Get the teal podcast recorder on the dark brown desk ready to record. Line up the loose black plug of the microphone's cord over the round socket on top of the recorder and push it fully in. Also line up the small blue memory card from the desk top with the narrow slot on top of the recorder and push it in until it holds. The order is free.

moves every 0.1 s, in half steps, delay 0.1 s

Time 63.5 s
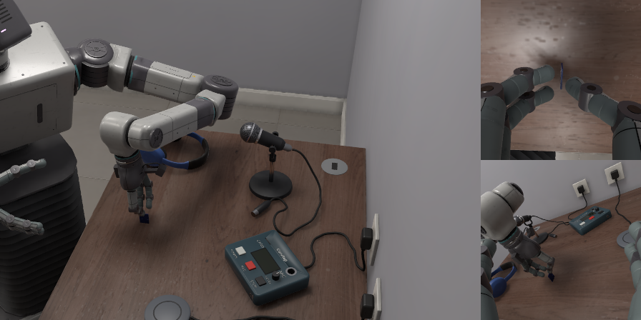C539 R400716486598507517513540409126t500425646i512574647m488574647e265763483 L445764530514599499486501401011t500514643i512486645m488486645e487727607

L501516502e502494506
hold
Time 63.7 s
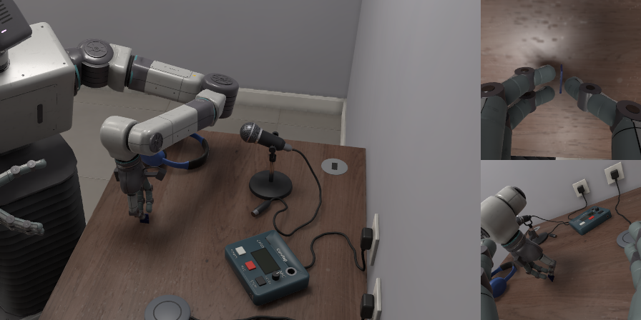C539 R400716486598507517513540409126t500425646i512574647m488574647e265763483 L445766530514599499486500401011t500514644i512486646m488486646e487727608

hold
Li500499500m500499500
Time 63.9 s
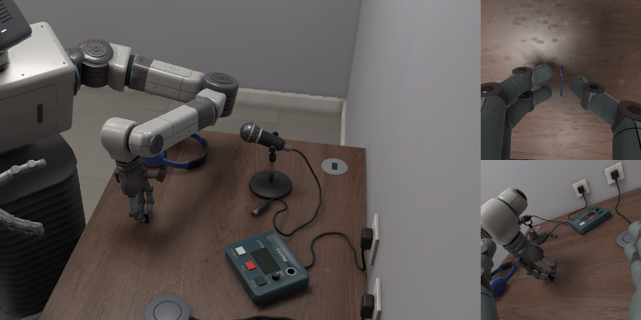C539 R400716486598507517513540409126t500425646i512574647m488574647e265763483 L445767530514599498486500401017t500518646i512483647m488483647e487726608

Lt500501500
Lt500497500i500503500m500503500
L498498501t500494500i500505500m500505500
Li500505500m500505500
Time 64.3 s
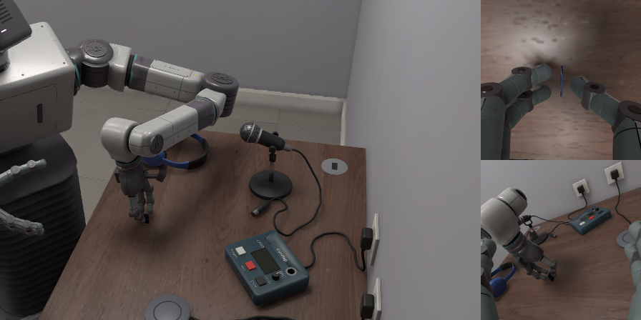C539 R400716486598507517513540409126t500425646i512574647m488574647e265763483 L445767530514599498486500401017t500518646i512483647m488483647e487726608

Lt500494500i500505500m500505500
Lt500494500i500505500m500505500
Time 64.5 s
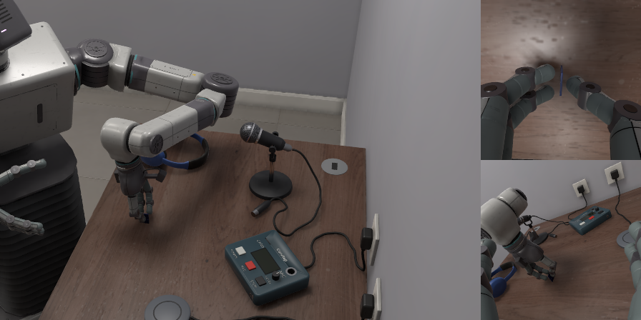C539 R400716486598507517513540409126t500425646i512574647m488574647e265763483 L445767530514599498486500401009t500513646i512487647m488487647e487726608

Lt500495500i500505500m500505500
Lt500495500i500505500m500505500
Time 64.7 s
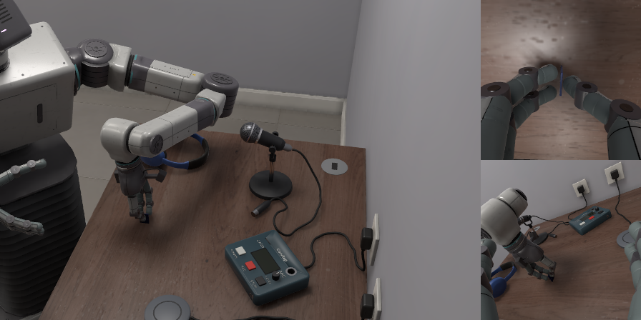C539 R400716486598507517513540409126t500425646i512574647m488574647e265763483 L445767530514599499486500401003t500510646i512489647m488489647e487726608

Lt500499499i500501499m500501499
L501496502t500490494i500507496m500508496
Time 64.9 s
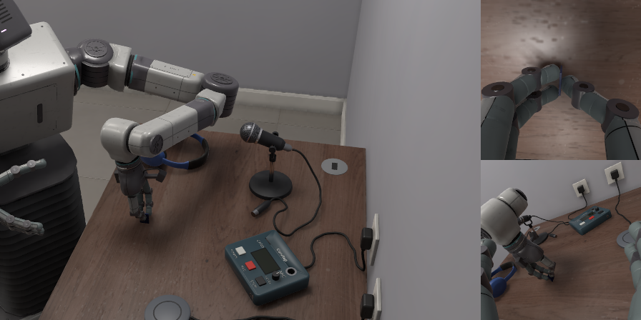C539 R400716486598507517513540409126t500425646i512574647m488574647e265763483 L445767530514599499486500401000t500508646i512491647m488491647e487726608

L501486502t500480488i500515492m500515492e504484499
L502470501t500475485i500519490m500519490e505466496
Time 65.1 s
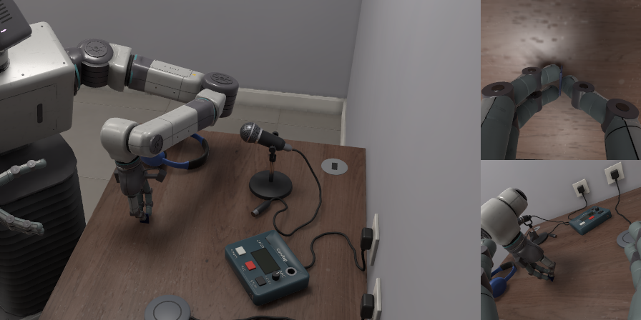C539 R400716486598507517513540409126t500425646i512574647m488574647e265763483 L445767530514599499486500401000t500507645i512492646m488492646e487726608

L510446497499488502500t500477486e507448496
L521428494499474502500e507438496
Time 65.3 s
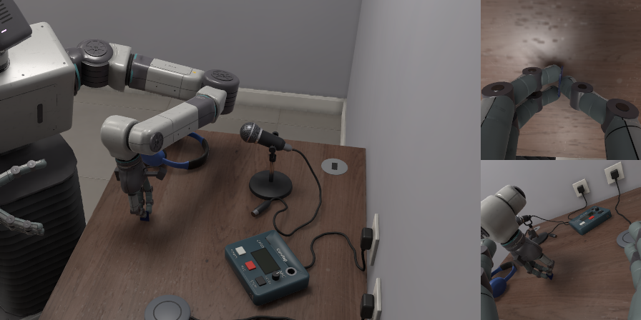C539 R400716486598507517513540409126t500425646i512574647m488574647e265763483 L445764530514599499486501401000t500506644i512493646m488493646e488723608

L538420488499458502500e505440496
L554422483497446505500e502446499
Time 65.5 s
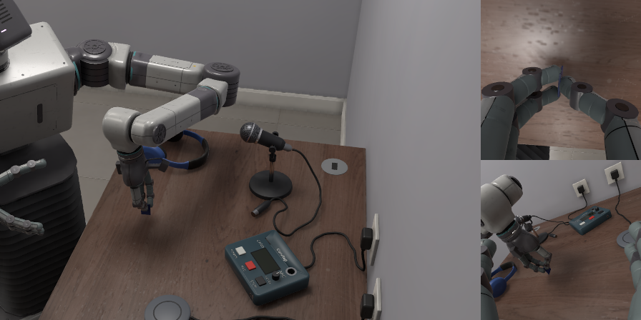C539 R400716486598507517513540409126t500425646i512574647m488574647e265763483 L447758529513599499495500400000t500506644i512493646m488493646e489716608

L563440481497440505500e501456504
L568462482497440503500e501476502
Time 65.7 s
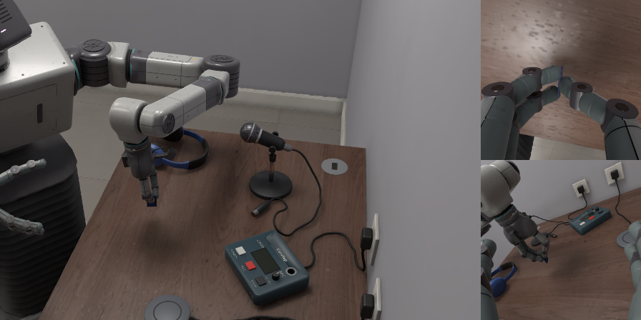C539 R400716486598507517513540409126t500425646i512574647m488574647e265763483 L452749527512599501514499401000t500506644i512493646m488493646e489710608

L569478479497442503500e499492498
L571488479497442503500
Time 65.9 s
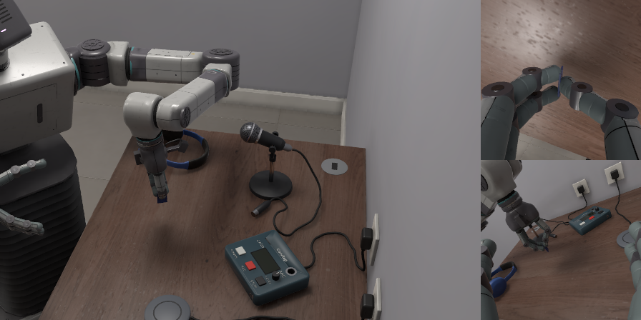C539 R400716486598507517513540409126t500425646i512574647m488574647e265763483 L460745525510599502535498407000t500506644i512493646m488493646e489707609

L573490478497442503500
L573492478497442503500
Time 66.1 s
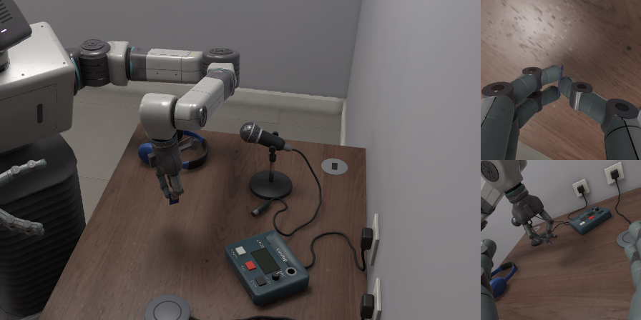C539 R400716486598507517513540409126t500425646i512574647m488574647e265763483 L467744523508600503555498416000t500506644i512493646m488493646e489707609

L575494478497440503500
L577496477497440503500
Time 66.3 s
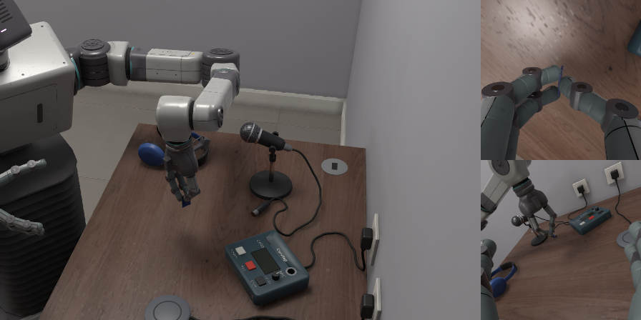C539 R400716486598507517513540409126t500425646i512574647m488574647e265763483 L475743521506600504571498429000t500506644i512493646m488493646e489707608

L579498476497440503500
L578498475497442503500
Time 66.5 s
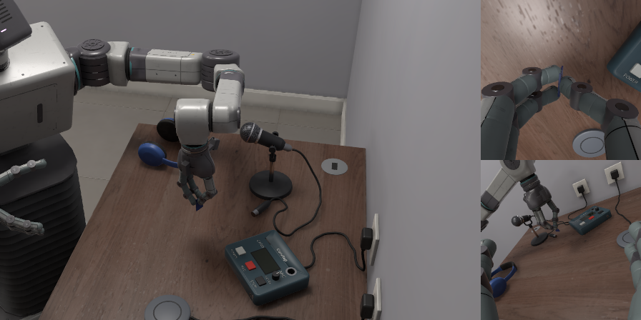C539 R400716486598507517513540409126t500425646i512574647m488574647e264763483 L483743518503600504585499447000t500506644i512493646m488493646e489707607

L578500475497442503500
L581502476497442503500
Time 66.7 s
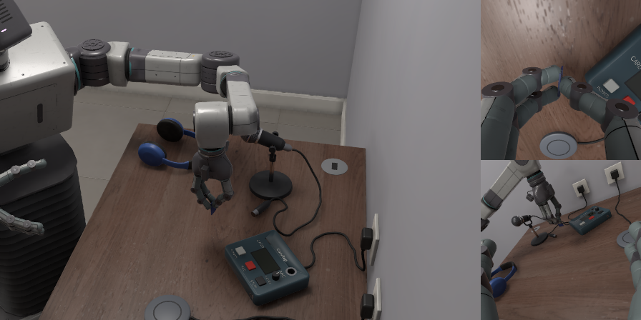C539 R400716486598507517513540409126t500425646i512574647m488574647e264763483 L491743515501600503594500466000t500506644i512493646m488493646e489707605

L582504475497440503500
L581504476497442503500
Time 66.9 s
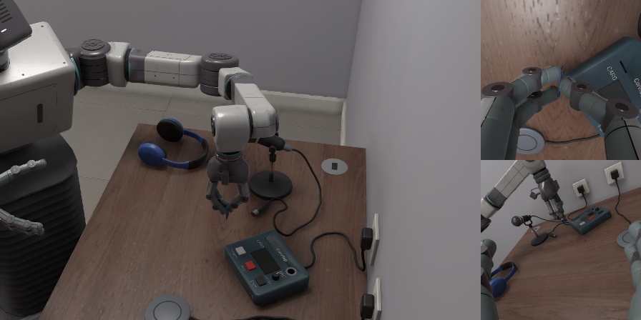C539 R400716486598507517513540409126t500425646i512574647m488574647e264763483 L500744512499600503599501487000t500506644i512493646m488493646e488707602

L577506477496446501500
L567512480496452501500
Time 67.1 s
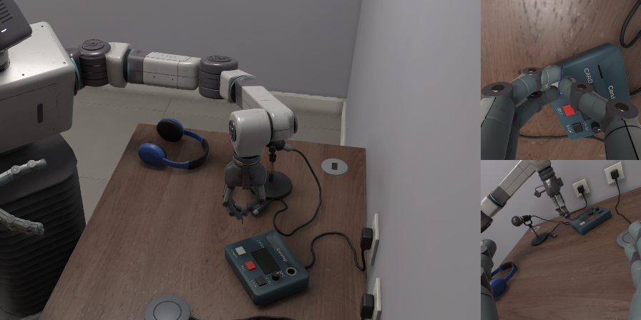C539 R400716486598507517513540409126t500425646i512574647m488574647e264763483 L509745510497600501600503509000t500506644i512493646m488493646e488707598

L554522485496460501500
L542530488498466501500
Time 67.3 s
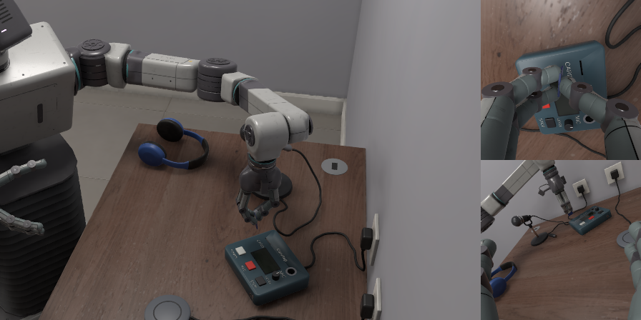C539 R400716486598507517513540409126t500425646i512574647m488574647e264763483 L516746507496600500596504526000t500506644i512493646m488493646e487707595

L529530492498476501500
L517524495498486501500
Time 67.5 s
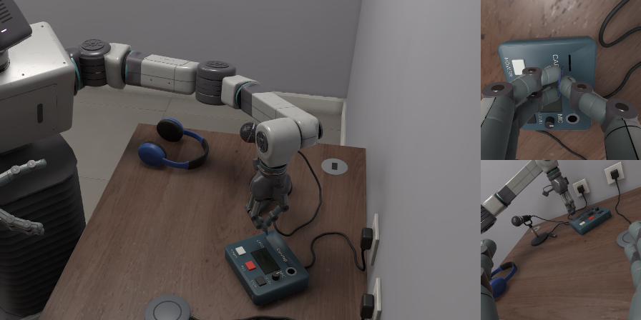C539 R400716486598507517513540409126t500425646i512574647m488574647e264763483 L521750506495600498592505538000t500506644i512493646m488493646e486708592

L506512498
hold
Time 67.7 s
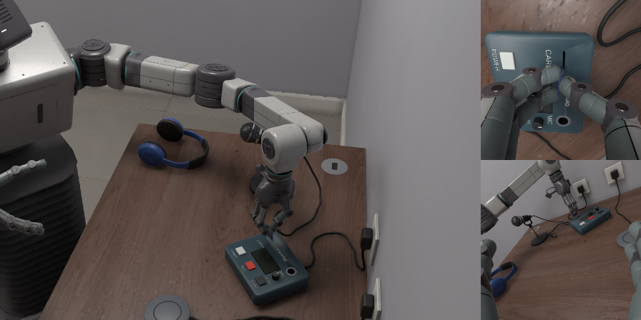C539 R400716486598507517513540409126t500425646i512574647m488574647e264763483 L523753505495600498590506544000t500506644i512493646m488493646e486709591

L499496502499500498500
L499496502
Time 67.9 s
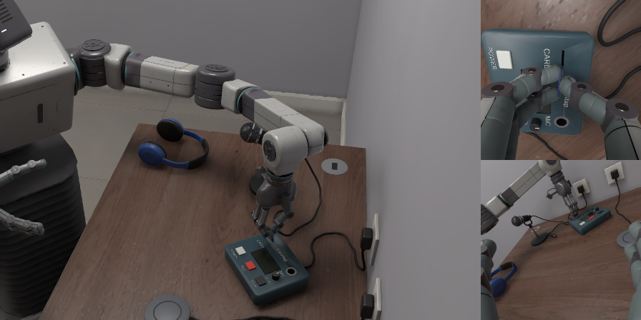C539 R400716486598507517513540409126t500425646i512574647m488574647e264763483 L524753505495600497590506544000t500506644i512493646m488493646e486709591

hold
L497500503
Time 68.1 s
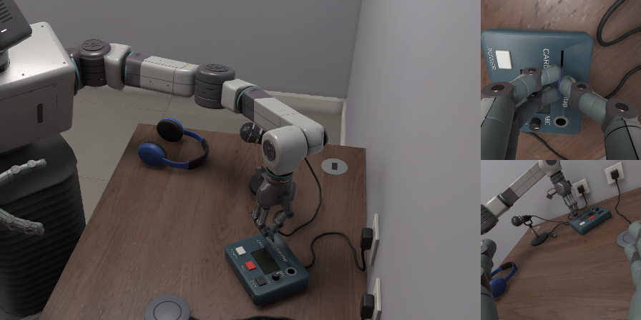C539 R400716486598507517513540409126t500425646i512574647m488574647e264763483 L524753505495600497590505544000t500506644i512493646m488493646e486709591

L495502505
L494504508500498500500
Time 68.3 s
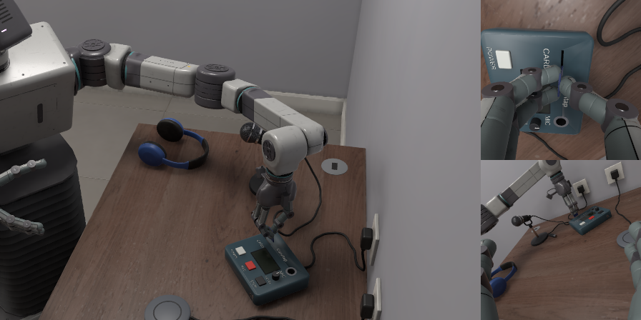C539 R400716486598507517513540409126t500425646i512574647m488574647e264763483 L524753505496600497590505544000t500506644i512493646m488493646e486709591

L496504507
L496504509502498499500
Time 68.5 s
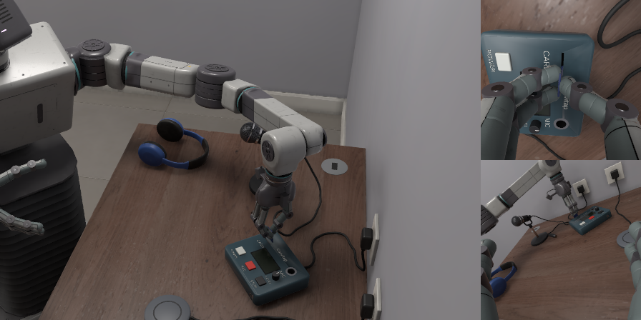C539 R400716486598507517513540409126t500425646i512574647m488574647e264763483 L523754505496600497589505545000t500506644i512493646m488493646e486709592

L496504507
L496504507500498500500
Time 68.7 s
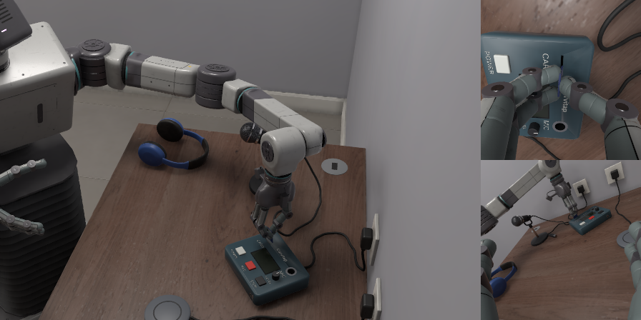C539 R400716486598507517513540409126t500425646i512574647m488574647e264763483 L523755506496600498589505545000t500506644i512493646m488493646e486710593

L496504507
L497502505
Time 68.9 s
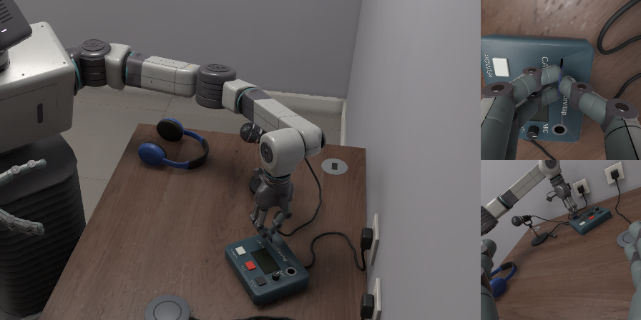C539 R400716486598507517513540409126t500425646i512574647m488574647e264763483 L523756507496600498589505546000t500506644i512493646m488493646e486710593

L497502503
L498502501
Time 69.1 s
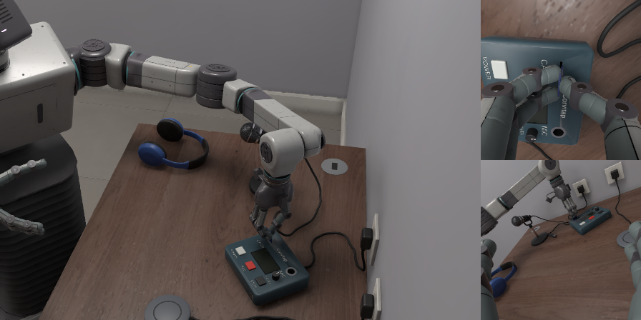C539 R400716486598507517513540409126t500425646i512574647m488574647e264763483 L523756507496600498589505546000t500506644i512493646m488493646e487711594

L498504501
hold
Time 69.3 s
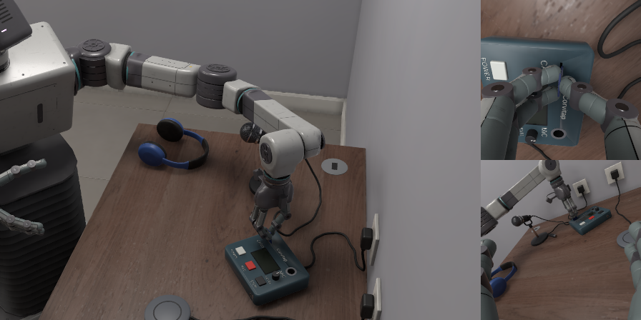C539 R400716486598507517513540409126t500425646i512574647m488574647e264763483 L523757507496600498589505546000t500506644i512493646m488493646e487711594

L499496502t500479488m500520490
hold
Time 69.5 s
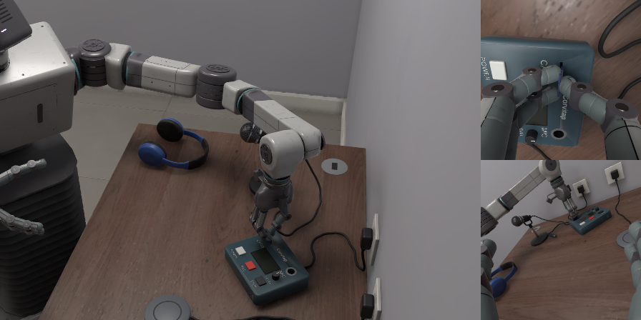C539 R400716486598507517513540409126t500425646i512574647m488574647e264763483 L523757507496600498589505546000t500506644i512493646m488492646e487711594

hold
hold
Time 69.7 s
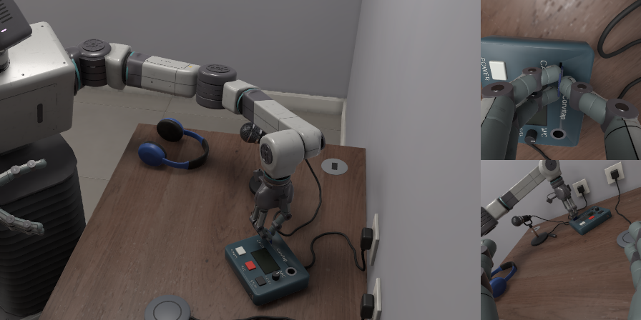C539 R400716486598507517513540409126t500425646i512574647m488574647e264763483 L523757507496600498589505546000t500506644i512493646m488493646e487711594

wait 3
L496498501
L494498502
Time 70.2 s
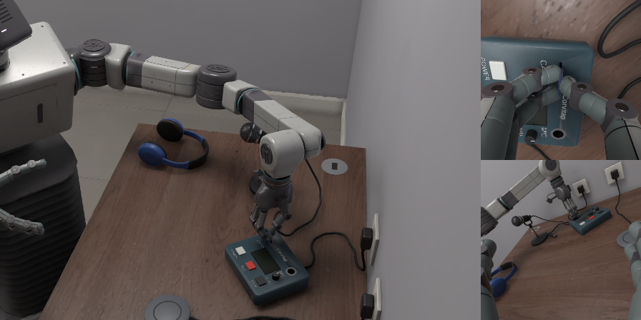C539 R400716486598507517513540409126t500425646i512574647m488574647e264763483 L523757507496600498589505546000t500506644i512493646m488493646e487711594

L494498500
L494498500
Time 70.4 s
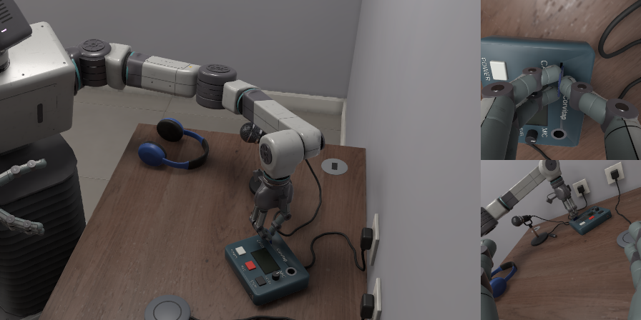C539 R400716486598507517513540409126t500425646i512574647m488574647e264763483 L523757507496600498589505546000t500506644i512493646m488493646e487711594

L494498500
hold
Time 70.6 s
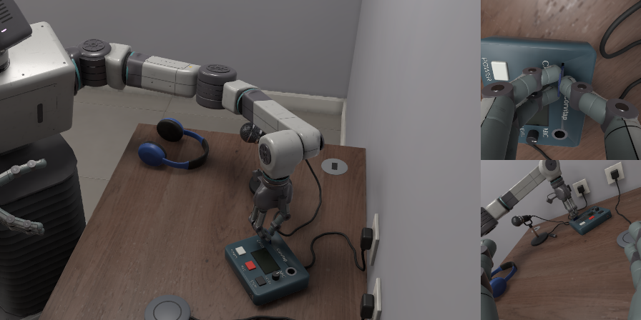C539 R400716486598507517513540409126t500425646i512574647m488574647e264763483 L522757507496600498589505546000t500506644i512493646m488493646e487711594

L496498501
L495498504
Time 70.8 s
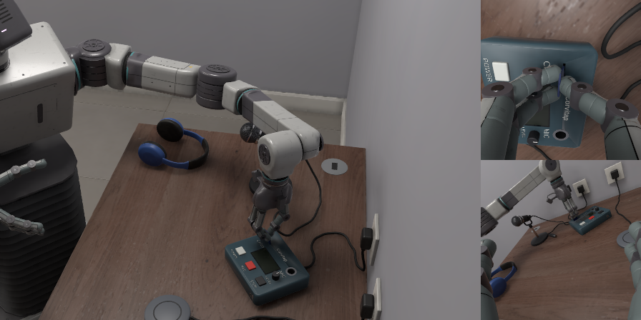C539 R400716486598507517513540409126t500425646i512574647m488574647e264763483 L522757507496600498589505546000t500506644i512493646m488493646e487711594

L495498505
L498498507
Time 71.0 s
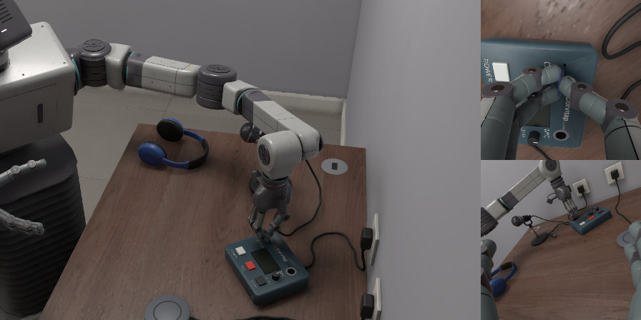C539 R400716486598507517513540409126t500425646i512574647m488574647e264763483 L522758507496600498589505546000t500506644i512493646m488493646e487711594

L497500505
hold
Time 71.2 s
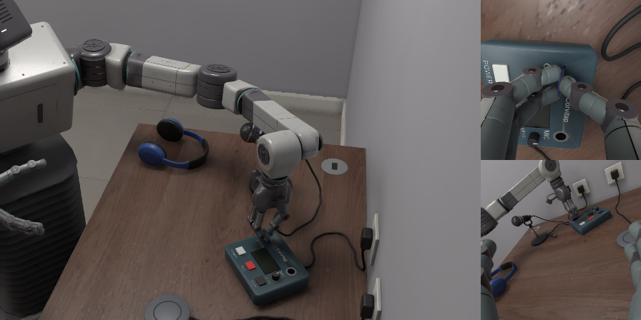C539 R400716486598507517513540409126t500425646i512574647m488574647e264763483 L522758507496600498589505546000t500506644i512493646m488493646e487711595

L498500501503498503500
L500502500506498507500
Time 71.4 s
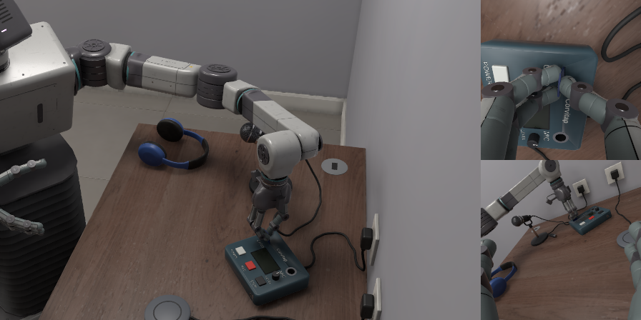C539 R400716486598507517513540409126t500425646i512574647m488574647e264763483 L521758508496600498589505546000t500506644i512493646m488493646e487712595

L501502498508500508500
L501502498510500508500
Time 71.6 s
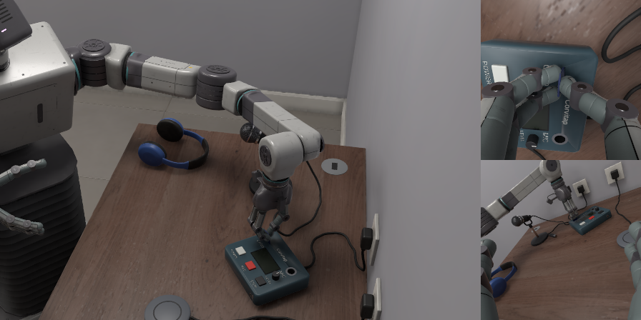C539 R400716486598507517513540409126t500425646i512574647m488574647e264763483 L522758507494600500588506547000t500506644i512493646m488493646e486711593

L501504498511500509500
L501506498511500509500
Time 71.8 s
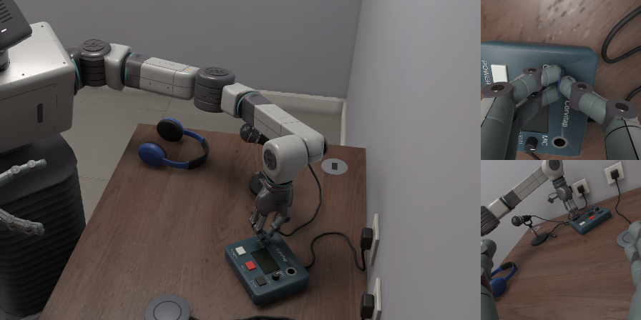C539 R400716486598507517513540409126t500425646i512574647m488574647e264763483 L522759507491599503588507547000t500506644i512493646m488493646e485711589

L500508500508500506500
L499508502
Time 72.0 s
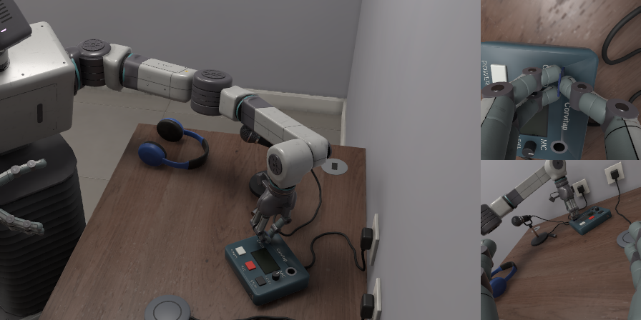C539 R400716486598507517513540409126t500425646i512574647m488574647e264763483 L522759507487599507588508547000t500506644i512493646m488493646e483710585

L497512503
L497512503500500500500
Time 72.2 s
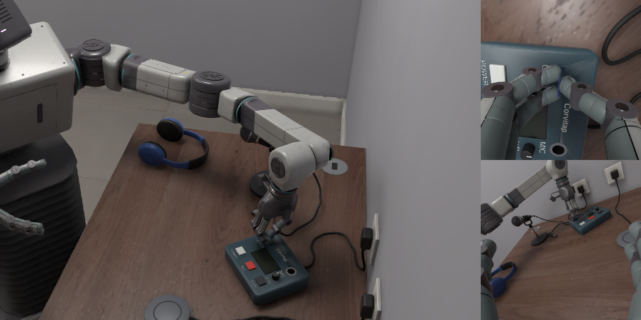C539 R400716486598507517513540409126t500425646i512574647m488574647e264763483 L522760507486599509588509547000t500506644i512493646m488493646e483710583

L497514503
L499516502
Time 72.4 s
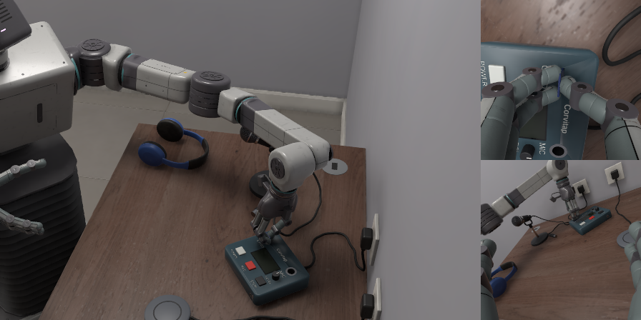C539 R400716486598507517513540409126t500425646i512574647m488574647e264763483 L522760507486599508588509548000t500506644i512493646m488493646e483710583

L496516501
L496516501
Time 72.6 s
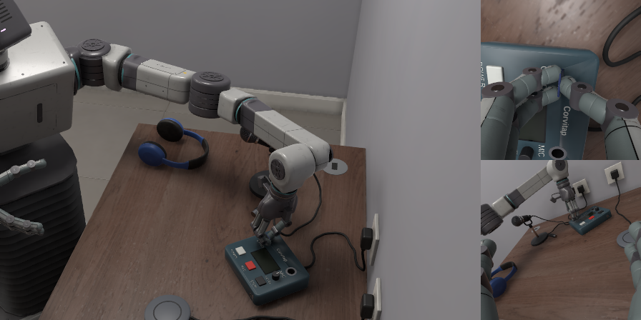C539 R400716486598507517513540409126t500425646i512574647m488574647e264763483 L522761507486599508588509548000t500506644i512493646m488493646e483711583

L496518501
L496522501t500477486m500518491
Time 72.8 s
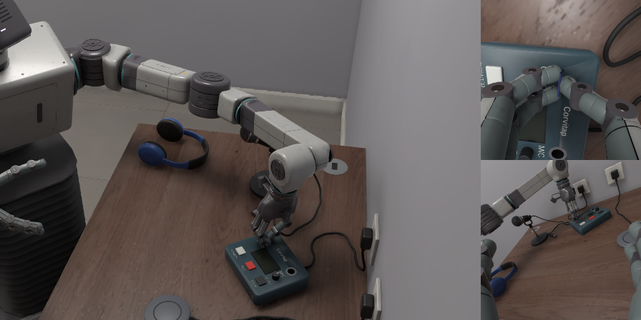C539 R400716486598507517513540409126t500425646i512574647m488574647e265763483 L522761507486599508588509548000t500506644i512493645m488493646e483711583

L496526501
L501500502500500500500
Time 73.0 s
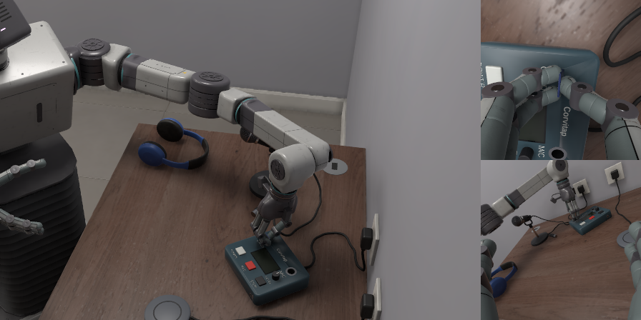C539 R400716486598507517513540409126t500425646i512574647m488574647e265763483 L522761507486599508588509548000t500506644i512493645m488493645e483711583

L498498501
L498500501
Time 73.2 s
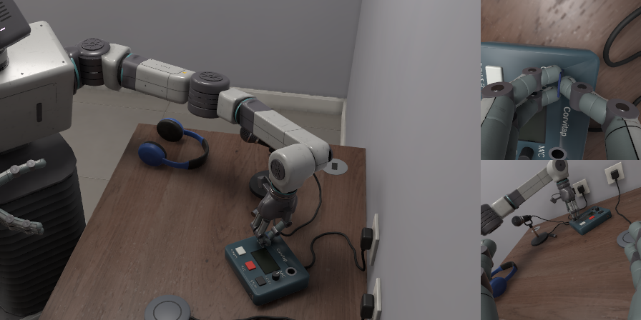C539 R400716486598507517513540409126t500425646i512574647m488574647e265763483 L522761507486599508588509547000t500506644i512493645m488493646e483711583

L497500503
hold
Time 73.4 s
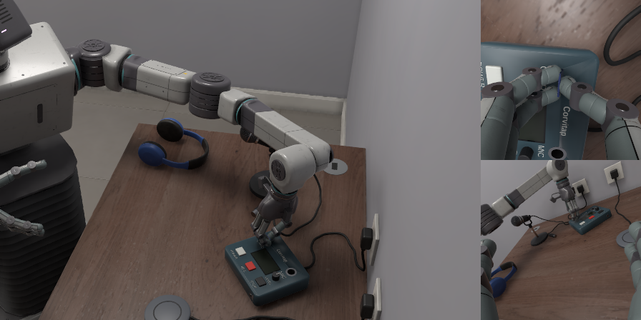C539 R400716485598507517513541410126t500425646i512574647m488574647e265763483 L523761506485599508588509548000t500506644i512493645m488493646e483711583

R499498502
hold
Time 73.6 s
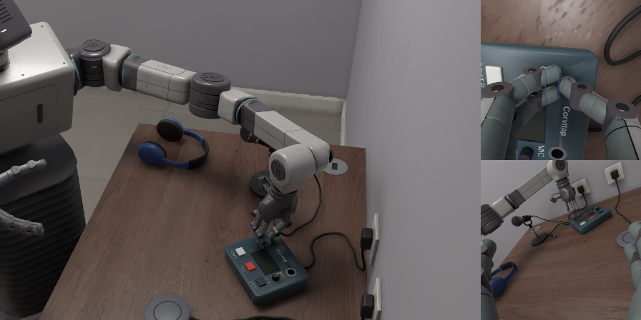C539 R400716486598507517513540409126t500425646i512574647m488574647e264763483 L522761506486599508588509548000t500505644i512493646m488493646e483711583

L497500503t500486493i500511495m500512495
Lt500498499i500502499m500502499
Lt500501500i500499500m500499500
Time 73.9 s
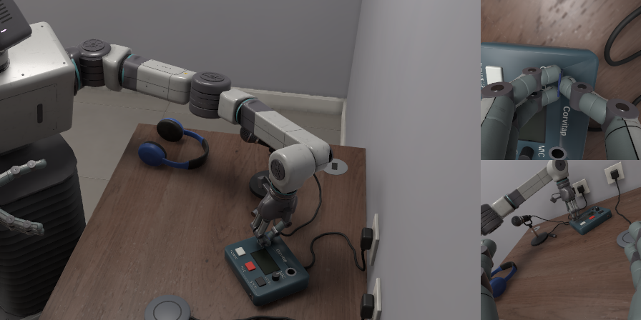C539 R400716486598507517513540409126t500425646i512574647m488574647e264763483 L522761506486599508587509548000t500506644i512492646m488492646e483711583

Lt500501500i500499500m500499500
Lt500502500i500498500m500498500
